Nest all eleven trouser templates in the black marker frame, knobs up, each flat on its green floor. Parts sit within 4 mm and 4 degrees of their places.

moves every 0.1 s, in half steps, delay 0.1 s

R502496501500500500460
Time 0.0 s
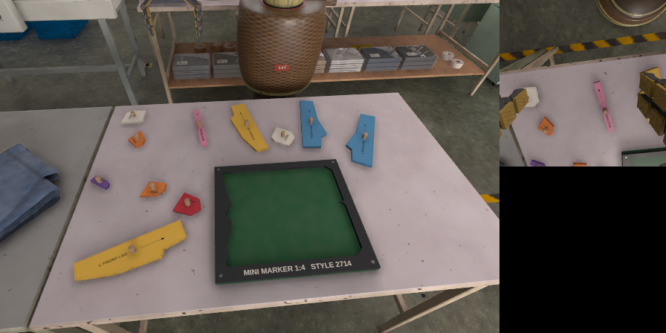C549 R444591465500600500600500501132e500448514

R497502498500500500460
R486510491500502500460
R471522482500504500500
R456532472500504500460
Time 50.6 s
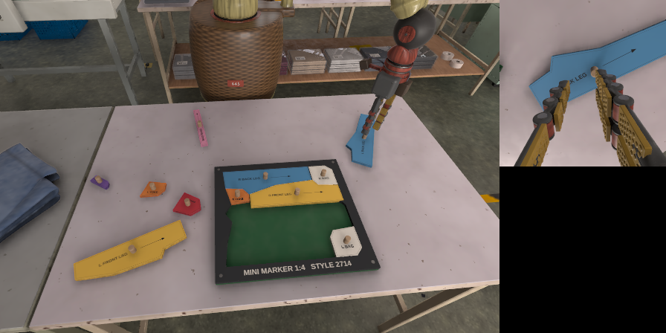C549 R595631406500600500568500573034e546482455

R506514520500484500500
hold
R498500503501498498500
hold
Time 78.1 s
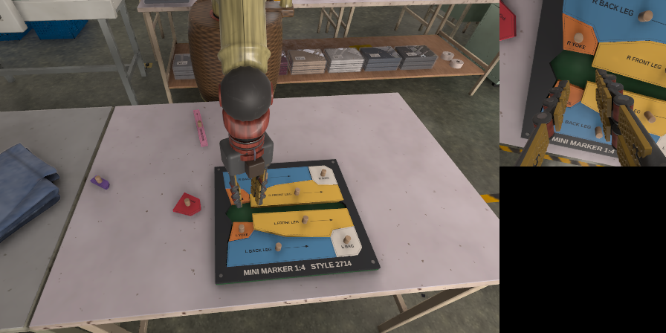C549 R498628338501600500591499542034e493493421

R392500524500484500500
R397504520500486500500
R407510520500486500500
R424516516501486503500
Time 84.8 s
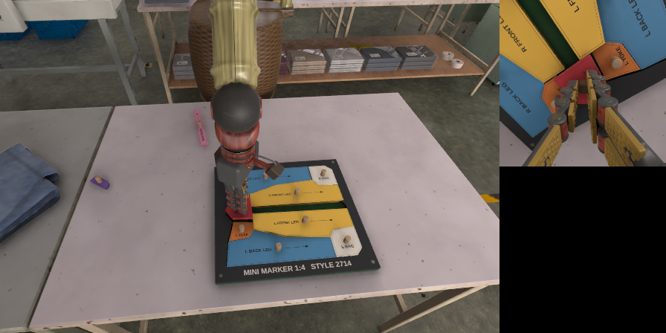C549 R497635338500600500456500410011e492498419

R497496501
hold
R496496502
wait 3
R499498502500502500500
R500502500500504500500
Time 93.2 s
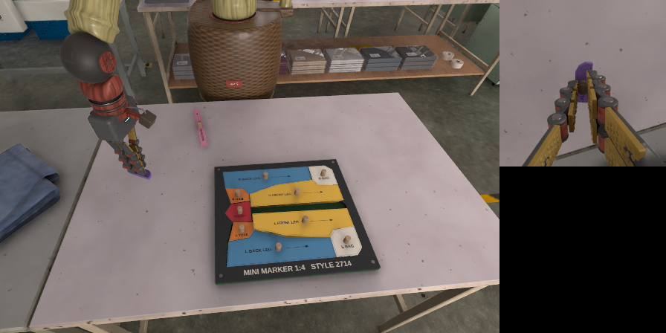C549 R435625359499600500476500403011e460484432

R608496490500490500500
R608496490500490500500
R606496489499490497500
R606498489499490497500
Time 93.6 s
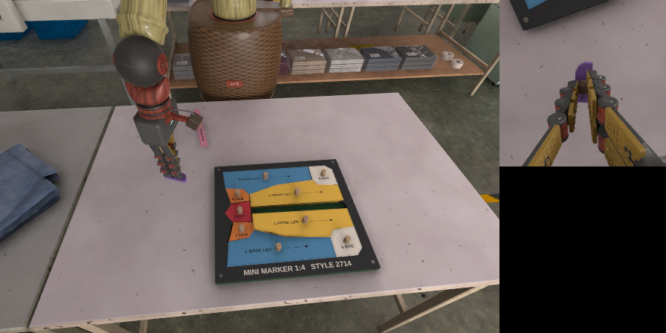C549 R458625356499600500483500401011e472483430

R606498489498490499500
R606496489500492500500
R605496488501490498500
R605496488499490497500
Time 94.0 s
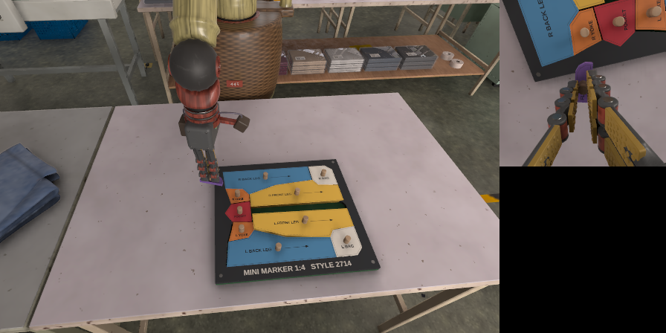C549 R481626353499600500490499400011e485483429

R605498488499490497500
R605496488498490499500
R603496490500490500500
R603496490501490498500
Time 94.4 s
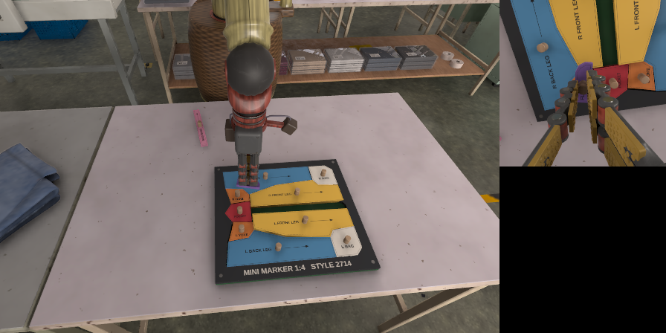C549 R502626351500600500497500400011e497485428

R605498488499490497500
R605496488498490499500
R603496490498490499500
R603498490499490497500
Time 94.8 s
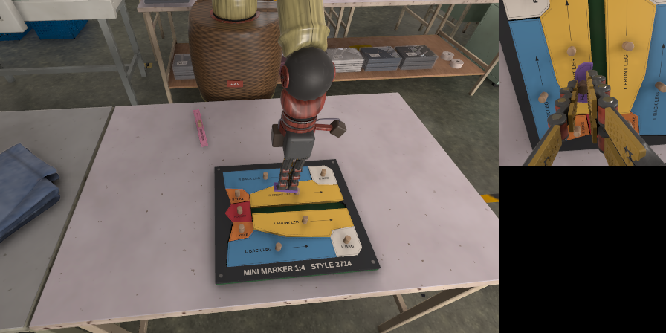C549 R528626348499600500506500400011e509488426

R602502488499490497500
R586508491499490497500
R571514493498492499500
R549524498498492499500
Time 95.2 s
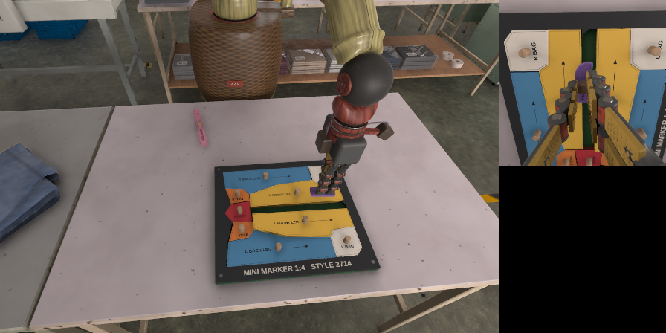C549 R550627345500600500513500401011e520495425

R530530498501492498500
R514530500
R504524500498498499500
R498510503
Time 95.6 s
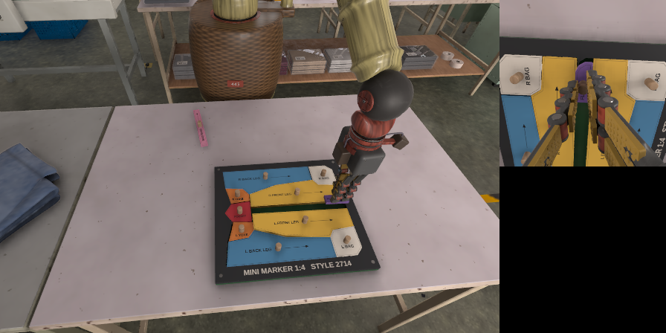C549 R558633344500600501518501402011e525502423

hold
hold
hold
hold
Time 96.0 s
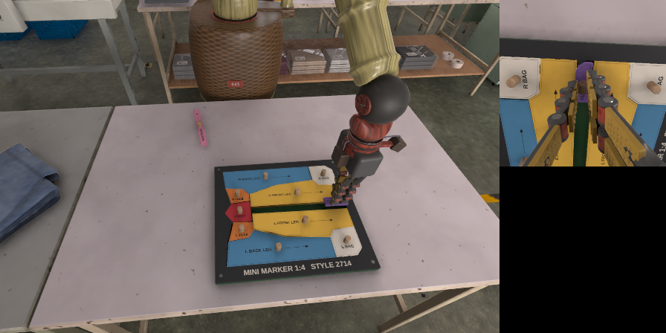C549 R558635344500600499519499402011e525502423

hold
R496496502
R494496501
hold
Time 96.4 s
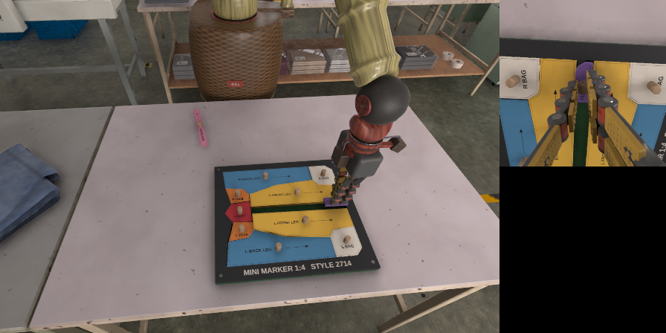C549 R558635344500600500518500402011e525502423

hold
hold
R499498502
R497500501500496500500
R497502501501494498500
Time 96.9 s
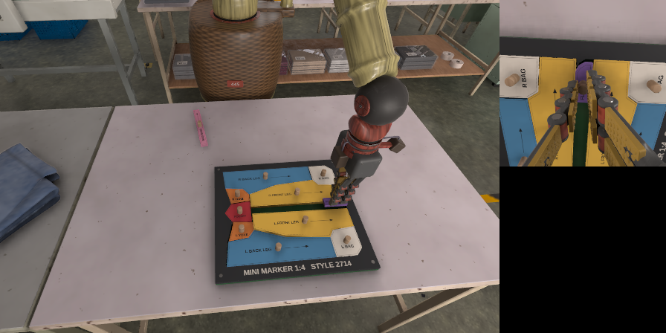C549 R557635344500600499518500402011e525503423

R497502501
R497502501
R499502502
R501504503
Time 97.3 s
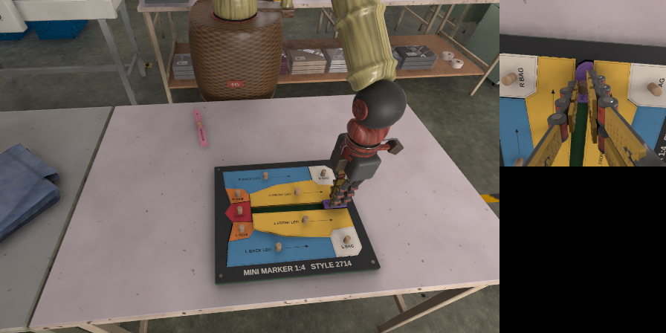C549 R557637344501600500521500402011e525504422

R501506503
R501506503
R501506503498502499500
R501504503498502499523
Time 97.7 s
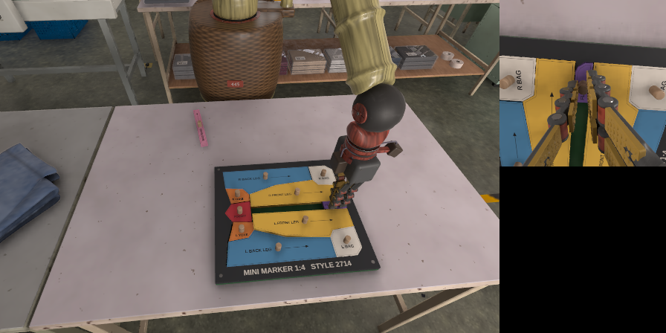C549 R558639344501600500521500402011e525505422

R500500504500502500500
hold
hold
R499498502
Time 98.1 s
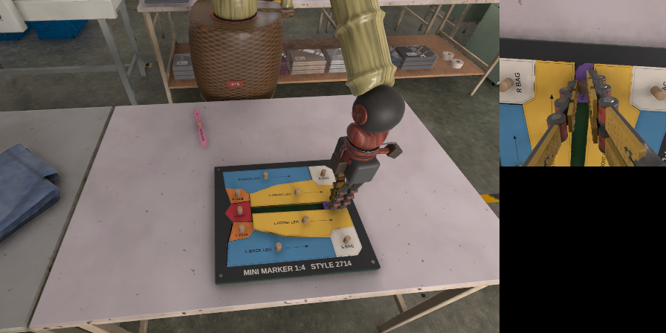C549 R558640344500600500520500402014e526506422

hold
hold
hold
hold
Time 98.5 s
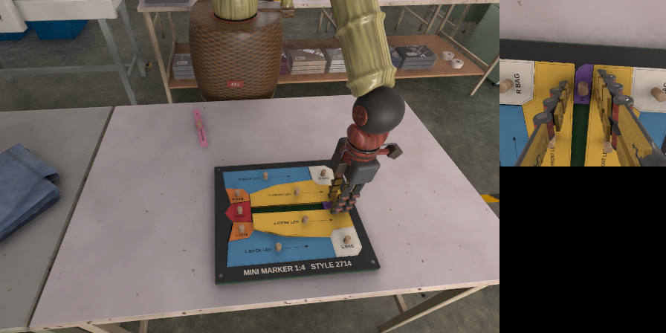C549 R558640344500600500520500402034e526506421

hold
R499478502500494500500
R496462502500488500500
R489452510498482499500
R477456521500478500500
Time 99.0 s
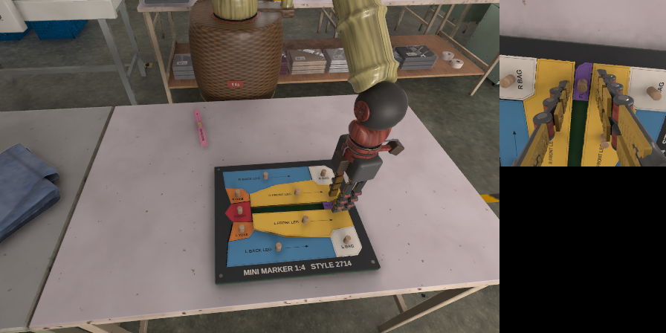C549 R558636344500600500524500403034e525504422

R460462534500476500500
R445474546500474500500
R429484560502474501500
R417488568502474501500
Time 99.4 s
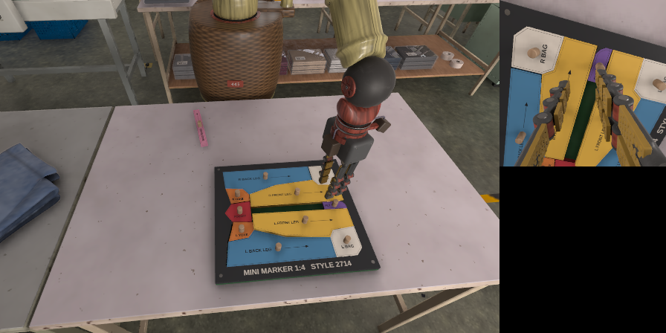C549 R550629350501600499541499409034e521493427

R412492572502474501500
R411496574500474500500
R412498572502474501500
R412496572502474501500
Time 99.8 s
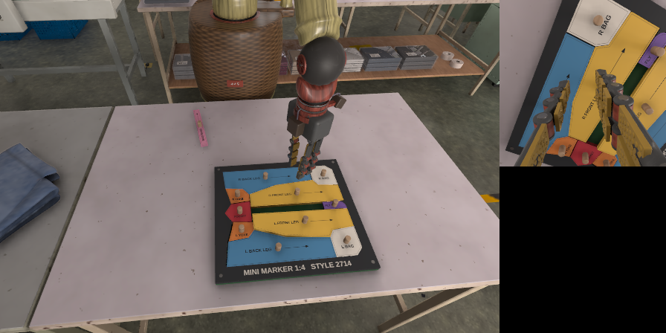C549 R534628363501600499556499417034e511482434

R412496572502474501500
R411496574502474501500
R411496574502474501500
R412496572502474501500
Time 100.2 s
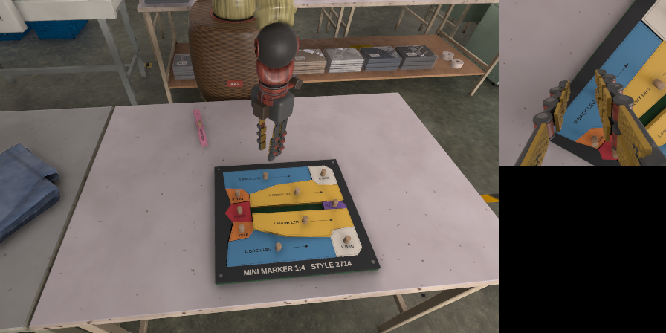C549 R513628380501600499573499431034e501474441

R412498572501474503500
R412498572501474503500
R412496572502474501500
R412496572502476501500
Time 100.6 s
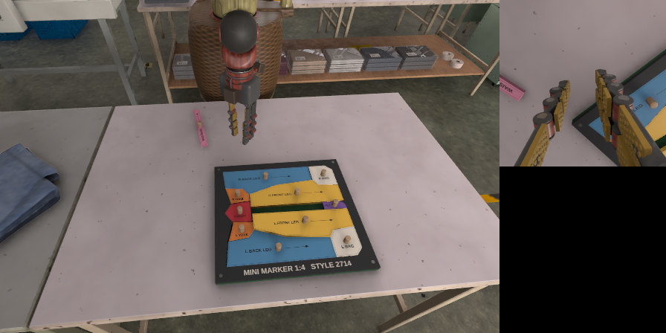C549 R494628395500600499585499447034e491468448

R412498572501476503500
R412502572501474503500
R418504567502474501500
R426510562502474501500
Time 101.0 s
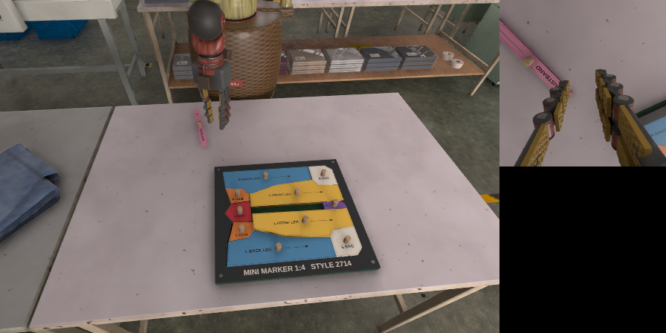C549 R475629410500600499593499464034e480465455

R439516549499474502500
R452520538499476502500
R471520524501482503500
R484516514502488501500
